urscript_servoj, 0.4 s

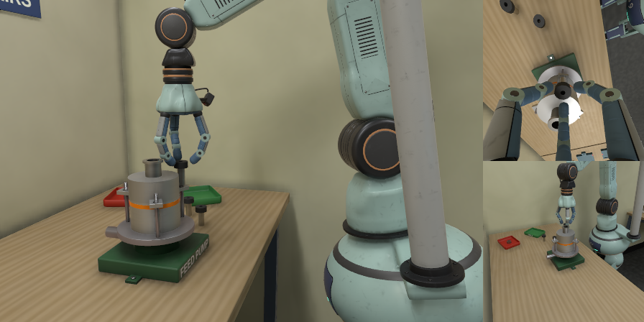R joints -16 -4 114 -4 60 -111, 346 94 206, 0 0 -100, -62 78 0, 37, tips 0 -27 146, 23 13 147, -23 14 147. Torso joints 165. Base. Camera 26 799 356, 25 -95 -20, -97 -26 0
servoj([-0.2763, -0.0783, 1.9896, -0.0619, 1.0481, -1.9401])
rq_move(188)
set_thumb([0.000, -0.027, 0.146])
set_index([0.023, 0.013, 0.147])
set_middle([-0.023, 0.014, 0.147])
set_torso([0.165])
set_base([0.000, 0.000, 0.0000])

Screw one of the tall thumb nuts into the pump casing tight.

servoj([-0.2775, -0.0754, 1.9955, -0.0655, 1.0383, -2.8071])
set_index([0.023, 0.014, 0.147])
set_base([0.000, 0.000, 0.0005])
